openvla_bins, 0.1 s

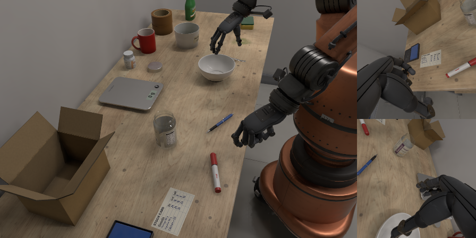R 173 -250 1033, 5 73 68, -89 34 -30, 81, tips 13 -10 103, 18 89 104, 3 90 105, -11 90 102. L 176 55 702, 6 73 68, 94 -26 20, 35, tips 13 -6 96, 13 -71 95, 5 -37 63, -8 -34 56. Camera 722, -5 -73 -68

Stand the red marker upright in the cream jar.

128 128 128 128 128 128 255 128 128 128 128 128 128 128 128 128 128 128 128 118 139 139 130 135 135 73 128 128 129 128 128 128 128 128 127 128 128 128
